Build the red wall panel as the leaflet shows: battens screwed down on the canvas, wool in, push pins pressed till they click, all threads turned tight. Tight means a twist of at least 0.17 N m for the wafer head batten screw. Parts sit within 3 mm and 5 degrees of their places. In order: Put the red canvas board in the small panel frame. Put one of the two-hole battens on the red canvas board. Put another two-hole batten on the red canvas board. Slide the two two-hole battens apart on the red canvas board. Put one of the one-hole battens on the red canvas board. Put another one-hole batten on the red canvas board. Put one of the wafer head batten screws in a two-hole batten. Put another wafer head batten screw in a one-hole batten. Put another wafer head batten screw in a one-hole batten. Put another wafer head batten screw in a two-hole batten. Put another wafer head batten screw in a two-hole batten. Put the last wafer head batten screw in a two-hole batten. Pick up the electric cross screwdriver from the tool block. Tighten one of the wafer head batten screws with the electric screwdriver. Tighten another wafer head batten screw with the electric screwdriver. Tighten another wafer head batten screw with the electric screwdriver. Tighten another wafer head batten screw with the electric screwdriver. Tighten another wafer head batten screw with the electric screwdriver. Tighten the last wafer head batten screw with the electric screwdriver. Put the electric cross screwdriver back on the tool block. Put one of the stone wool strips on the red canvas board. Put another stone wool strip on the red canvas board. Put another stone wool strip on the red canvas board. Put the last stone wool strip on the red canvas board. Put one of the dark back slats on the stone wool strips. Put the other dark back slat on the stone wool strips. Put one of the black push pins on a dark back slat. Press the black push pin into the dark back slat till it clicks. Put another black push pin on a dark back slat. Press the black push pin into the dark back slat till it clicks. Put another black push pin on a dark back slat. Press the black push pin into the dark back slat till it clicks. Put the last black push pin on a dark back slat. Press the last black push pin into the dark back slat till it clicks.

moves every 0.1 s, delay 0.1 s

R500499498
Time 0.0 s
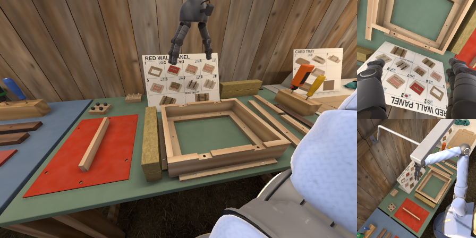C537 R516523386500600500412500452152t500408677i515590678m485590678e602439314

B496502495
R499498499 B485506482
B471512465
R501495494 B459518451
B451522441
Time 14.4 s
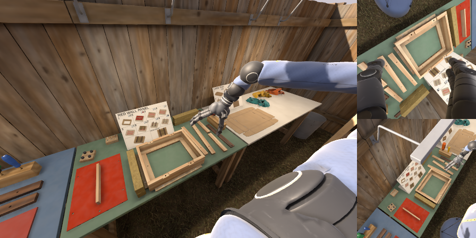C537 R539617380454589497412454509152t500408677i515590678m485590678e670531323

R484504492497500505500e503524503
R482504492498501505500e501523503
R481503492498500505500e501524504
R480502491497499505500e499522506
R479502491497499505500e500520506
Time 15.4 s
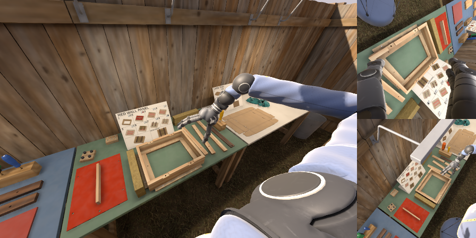C537 R518620371439578487421440512152t500408677i515590678m485590678e668559333

R474497489498497504500e493511511
R474497489498497504500e491509513
R471495487497497504500e489509515
R470496486497496504500e487511517
R473495487498496503500e487510516
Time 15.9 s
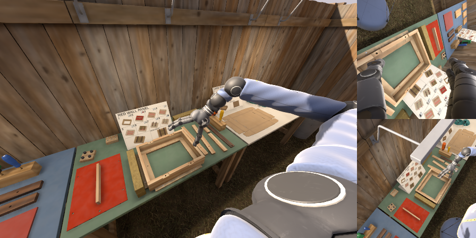C537 R506619366436574480424436510152t500408677i515590678m485590678e661568341

R474494487499496503500e488509514
R475494486499496503500e487507515
R475494486499495503500e487507514
R476493486499495502500e486505515
R476494485499496501500e485503516
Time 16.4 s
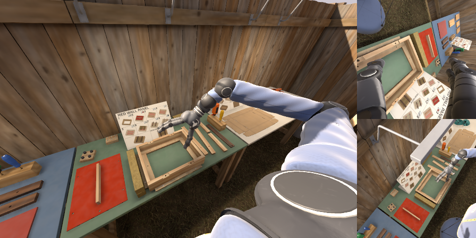C537 R493617359434571474426433505152t500408677i515590678m485590678e652573351

R476493485499496501500e485501516
R477493485499495501500e485501515
R479492485499495501500e484500515
R479493485500495501500e485498514
R480493485500495500500e485496514
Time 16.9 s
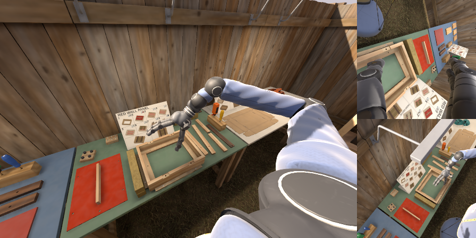C537 R481614352436569467427432500152t500408677i515590678m485590678e642573361

R481493485500495500500e484497514
R482493485500495500500e483497514
R483494485501495500500e483494514
R484494485501496499500e483492514
R485494485501496499500e485492512
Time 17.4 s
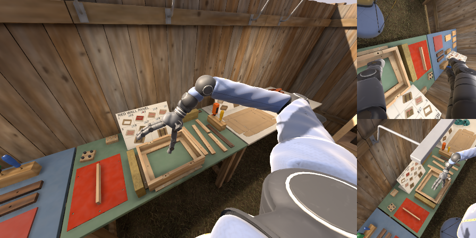C537 R473611345439570462426433493152t500408677i515590678m485590678e631570370

R486494485501496499500e484492512
R487494486501496499500e485490511
R487494486501496499500e485489511
R488495487501496498500e485489510
R490495488501496498500e486486510
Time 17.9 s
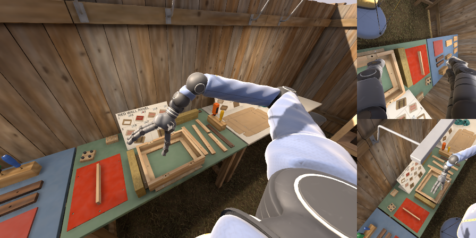C537 R466609338444572459426435486152t500408677i515590678m485590678e621565377

R490495488502496498500e486486509
R491496488502496498500e486489508
R492497489502496498500e487488507
R493496490502497498500e489487506
R493497490501497498500e490487506
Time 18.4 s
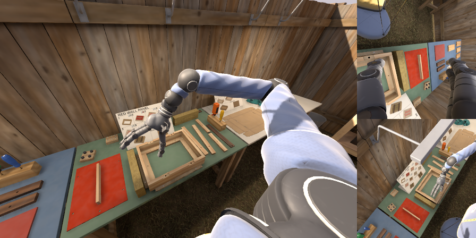C537 R462607333450575458424438479152t500408677i515590678m485590678e612558382

R494497490501497498500e490487504
R495497491502498498500e492487504
R495498492502498498500e492489504
R495497492502498498500e492488504
R496498492502498498500e492489503
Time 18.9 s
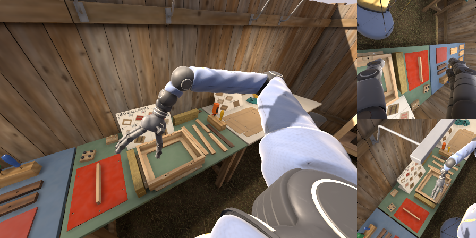C537 R460607329454578458423441474152t500408677i515590678m485590678e605550385

R497498493502498498500e493490502
R497499494502498498500e494489502
R497498494502498498500e493490502
R497498494502498498500e494491502
R498499495e497492500
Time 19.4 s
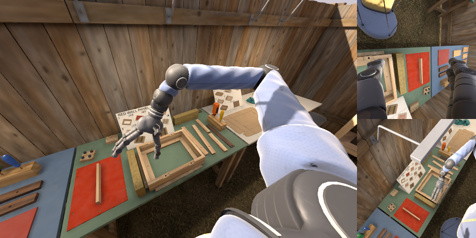C537 R459606326458581459422445470152t500408677i515590678m485590678e600544387

R498498495501499499500e499492500
R499498495501499498500e498492501
R499500495501499498500e496494500
R498498497501499499500
R498499497501499499500
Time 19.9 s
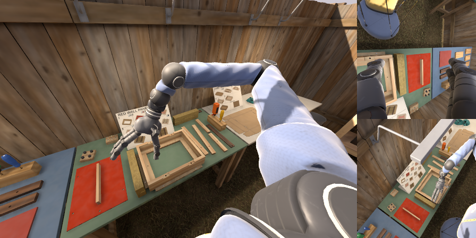C537 R458606325461583460422447467152t500408677i515590678m485590678e597540387

R499499497
R499499497501500499500e500495499
hold
R499498497501499500500
hold
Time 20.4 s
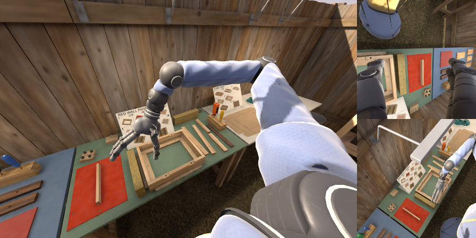C537 R458606324462584460422448466152t500408677i515590678m485590678e595537388

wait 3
R500500499
Re504499499
hold
R499499498e502496500
Re502496500
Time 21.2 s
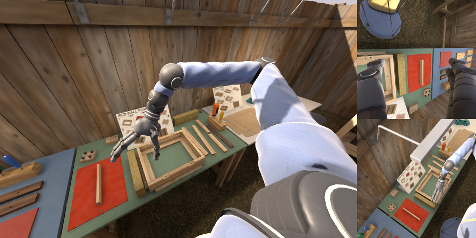C537 R458609324462584460422448466152t500408677i515590678m485590678e595538388

Re503494500
R500501498e503496500
Re503494500
Re503493500
Re503493500
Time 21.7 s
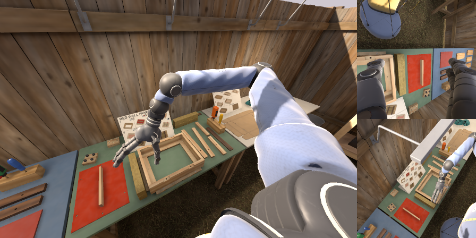C537 R458618324462584460422448466152t500408677i515590678m485590678e594544389

Re502492500
Re502491500
Re503491499
Re503493500
Re502493499
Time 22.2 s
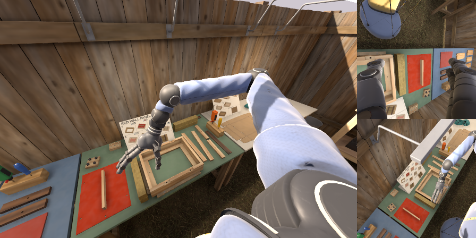C537 R458629324462584460422448466152t500408677i515590678m485590678e594550389

Re502491500
Re502492500
hold
Re503495499
Re503493499
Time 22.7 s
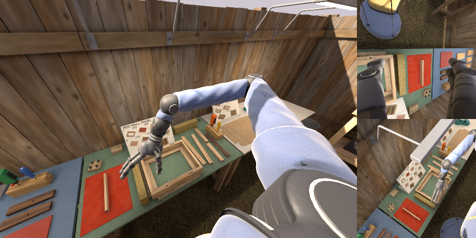C537 R458639324462584460422448466152t500408677i515590678m485590678e593556389

hold
Re503497499
hold
R500497499
hold
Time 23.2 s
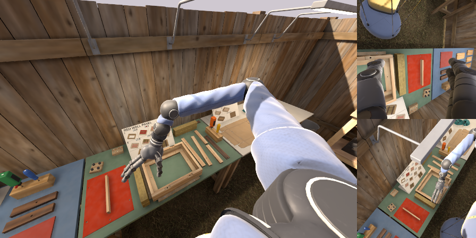C537 R458646324462584460422448466152t500408677i515590678m485590678e593561389

hold
hold
R492504499502500498500t500501500i500499500m500499500
R483511500503500497500t500510500i500490500m500490500
R469521502504500496500t500512500i500488500m500488500
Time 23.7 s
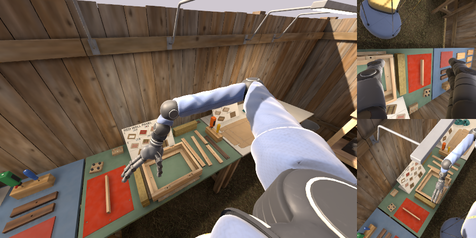C537 R456647324463585462421450465152t500409677i515589678m485589678e586561391

R460528504506500494500t500511499i500489499m500489499e442505512
R454533505508500493500t500508499i500490499m500490499e429504512
R450536505509500493500t500507500i500489500m500489500e423506508
R450539504509500493500t500506500i500488500m500488500e422512503
R449535505509500493500t500506500i500488500m500488500e421507498
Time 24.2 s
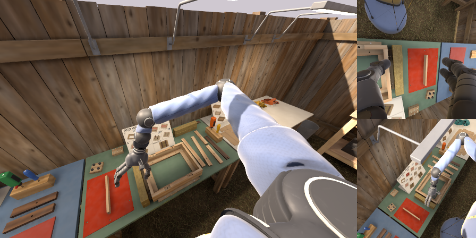C537 R435665327473592471416463460121t500426677i515570678m485570678e550565395

R449538505509500493500t500507500i500488500m500488500
R447539505509500493500t500508500i500488500m500488500
R447540506510500493500t500509500i500488500m500488500
R447540506510500493500t500509500i500488500m500488500e421509478
R447539506510499493500t500509500i500488500m500488500
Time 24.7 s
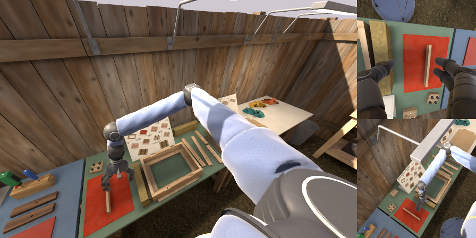C537 R408686331487598484413481455091t500437677i515551678m485551678e508571388

R449536505509499493500t500509500i500488500m500488500
R456532504508500494500t500509500i500488500m500488500
R463527504507500495500t500511500i500488500m500488500
R472521504506500497500t500512500i500488500m500488500
R479515502505500498500t500512500i500495500m500495500
